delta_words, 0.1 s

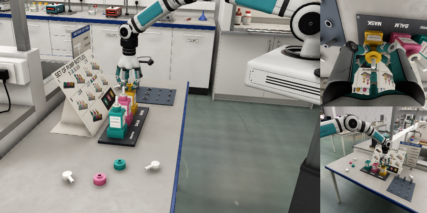R -126 491 1293, -1 100 0, -84 -1 -54, 35, tips 0 -26 146, 24 -8 146, 15 20 146, -15 21 146, -25 -8 147. Base. Camera 633, 2 42 91, 100 -4 0

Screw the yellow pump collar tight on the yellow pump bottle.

R right 1 cw 25 close 15t500512494i482505491m490485491r509486492l520506491 B500500500
